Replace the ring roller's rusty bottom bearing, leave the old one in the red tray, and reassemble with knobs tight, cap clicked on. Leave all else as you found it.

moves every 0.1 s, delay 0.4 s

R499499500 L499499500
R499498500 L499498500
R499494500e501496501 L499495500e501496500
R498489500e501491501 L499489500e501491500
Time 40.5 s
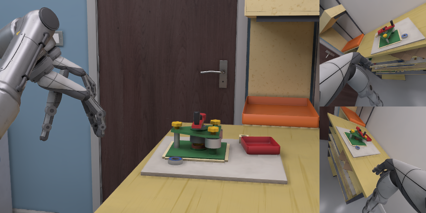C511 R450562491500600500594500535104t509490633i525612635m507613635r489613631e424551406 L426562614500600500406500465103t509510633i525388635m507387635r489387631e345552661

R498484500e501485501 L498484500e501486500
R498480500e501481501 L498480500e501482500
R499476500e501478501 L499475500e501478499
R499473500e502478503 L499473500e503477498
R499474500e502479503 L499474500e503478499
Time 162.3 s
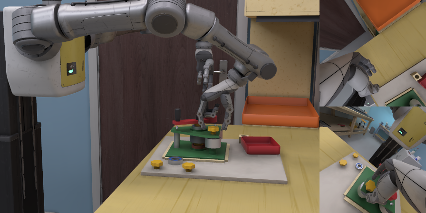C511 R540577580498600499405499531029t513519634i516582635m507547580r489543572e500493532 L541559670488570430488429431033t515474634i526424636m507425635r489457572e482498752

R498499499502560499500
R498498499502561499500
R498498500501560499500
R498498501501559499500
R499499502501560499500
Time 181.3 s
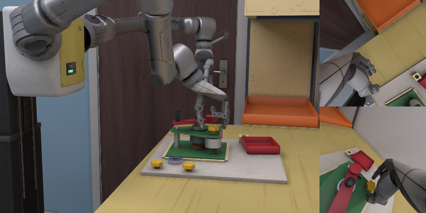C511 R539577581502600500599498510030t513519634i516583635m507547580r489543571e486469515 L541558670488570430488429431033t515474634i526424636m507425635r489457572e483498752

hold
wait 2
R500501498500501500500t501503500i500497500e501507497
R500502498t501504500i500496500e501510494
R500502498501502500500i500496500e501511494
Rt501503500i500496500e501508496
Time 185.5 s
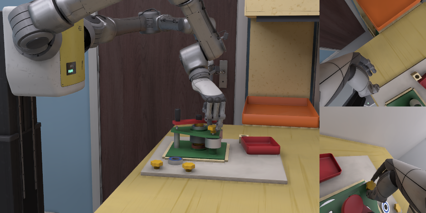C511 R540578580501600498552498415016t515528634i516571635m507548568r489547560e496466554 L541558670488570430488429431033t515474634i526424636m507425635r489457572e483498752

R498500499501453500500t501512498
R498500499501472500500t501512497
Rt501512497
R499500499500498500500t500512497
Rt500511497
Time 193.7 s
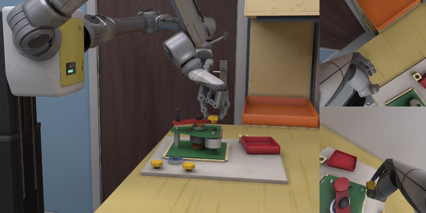C511 R540569576502600499583498445015t515529634i516572635m507548568r489547560e488452544 L541558670488570430488429431033t515474634i526424636m507425635r489457572e483498752

R496502480500558500500t500512497e515536490
R495502479500558501500t500513497
R496503480500558501500t500513497
R496506481500557501500t500512497
R496509481500555500500t500512497
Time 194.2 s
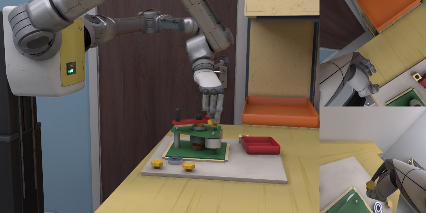C511 R538570567501600498497498400015t515529634i516572635m507548568r489547560e495465545 L541559670488570430488429431033t515474634i526424636m507425635r489457572e483498752

R496517483500547500500t500512497
R497526487500536500500t500513497
R498536492500521500500t499513497e505541489
R498542496501509500500t499512497
R498539499t499512497
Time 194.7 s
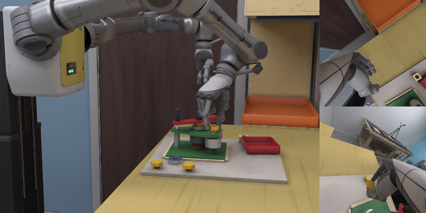C511 R537575558499600499415498447015t515529634i516572635m507548568r489547560e498480536 L541559670489570430488429431033t515474634i526424636m507425635r489457572e482498752

R498530499t499513497
R499520499t499513497i502489497
R498513499t499513497
R499505499t499513497
Rt499512497
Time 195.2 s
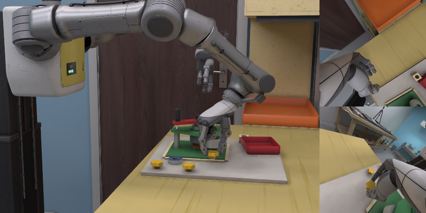C511 R537593556497600500406497465015t515529634i516572635m507548568r489547560e501497533 L541559670488570430488429431033t515474634i526424636m507425635r489457572e482498752

Rt499512497
Rt499512497
Rt499509498i501491498
Rt500503499i501497499
R498500500500499500500t500499500i500501500
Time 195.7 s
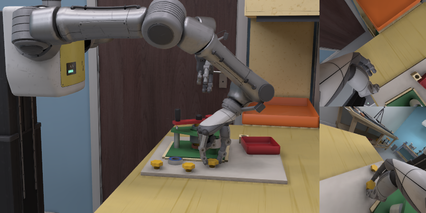C511 R537597556498600500407498465015t515529634i516572635m507548568r489547560e501500534 L541558670488570430488429431033t515474634i526424636m507425635r489457572e482498752

hold
R499499499500500500500t500499500i500501500
R499494499i500501500
R499488499t500497500i500503500
R499481500t499493500i500506500m500499504r500499503
R501477501500498500500t499494500m500498507r500499505
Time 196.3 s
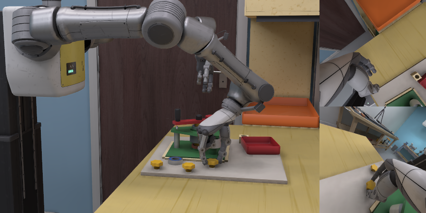C511 R537597556498600500407498464017t515528634i516574635m507548568r489547560e501500534 L541558670488570430488429431033t515474634i526424636m507425635r489457572e482498752

R507482505500491500500m500498508r500499506
R515490510500482500500t500499500m499500507r500499506
R524495516500473500500m499501505r500499505
R531497520500466499500r500498504
R536497523499461499500m500500502r500499503
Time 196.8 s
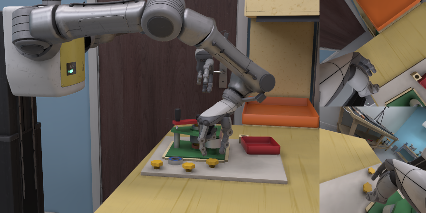C511 R538589557498600500409498459026t514521634i516580635m507546574r489545565e501494534 L541558670488570430488429431033t515474634i526424636m507425635r489457572e482498752

R538496524499458499500
R539496525500456499500
R539497525500456499500e501508527
R540497525500456498500e501509520
R540497524500457498500
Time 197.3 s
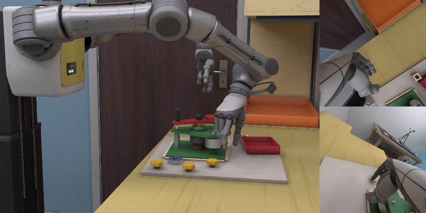C511 R555587568498600498448498414027t514521634i517580635m507547580r489544571e504496554 L541559670488570430488429431033t515474634i526424636m507425635r489457572e482498752

R537497523500460498500
R531497520500464498500
R524499516500472498500
R517502510500480499500
R509506505501489499500
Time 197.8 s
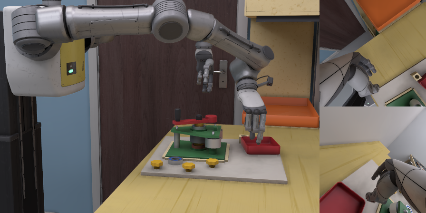C511 R576586581499600498522498402027t514521634i517580635m507547580r489544571e504497565 L541559670488570430488429430033t515474634i526424636m507425635r489457572e483498752

R503509502501495499500
R499507500
hold
hold
hold
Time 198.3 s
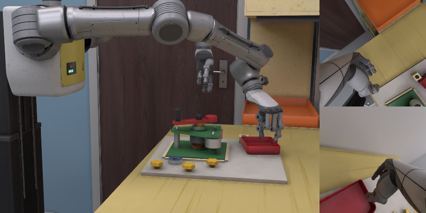C511 R584588587500600498551498414027t514521634i517580635m507547580r489544571e504499567 L541559670488570430488429431033t515474634i526424636m507425635r489457572e483498752

hold
R499504499
R499509498
R498515498
R498516496
R497512492
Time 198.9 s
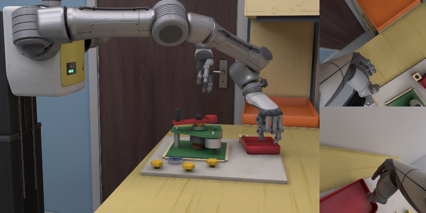C511 R584590587501600498551498414027t514521634i517580635m507547580r489544571e504500567 L541558670488570430488429431033t515474634i526424636m507425635r489457572e483498752

R497504489
R496500488
R496499488
R496499488
R497498487t500501500
